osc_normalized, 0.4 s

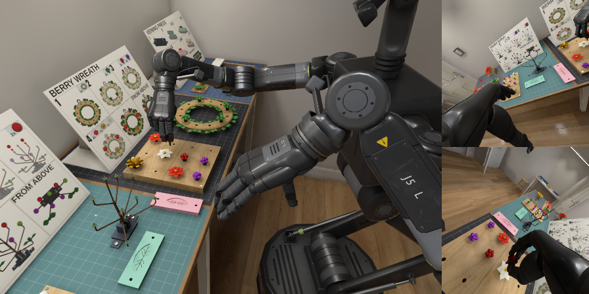R 606 -81 114, 1 0 -100, 9 100 0, 15, tips 15 30 124, 24 60 126, 6 61 125, -10 40 58, -21 40 52. L 401 337 271, 0 0 -100, -100 0 0, 96, tips 15 12 123, 21 -106 124, 4 -106 125, -13 -107 122, -28 -104 102. Base. Camera 480 663 633, -4 -80 -61, -100 4 2

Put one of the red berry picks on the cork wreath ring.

[-0.339, -0.512, 0.002, 0.001, 0.006, 0.278, 0.99, 0.000, 0.000, 0.000, 0.000, 0.000, 0.000, 0.000, 0.000, 0.000, 0.001, 0.002, -0.006, -0.003, 0.007, -0.006, 0.000, 0.002, -0.001, 0.000, 0.000, 0.000, -1.00, 0.000, 0.000, 0.000, 0.000, 0.000, 0.000, 0.000, 0.000, 0.000, 0.000, 0.000, 0.000, 0.000, 0.000, 0.000, 0.000, 0.000, 0.000]
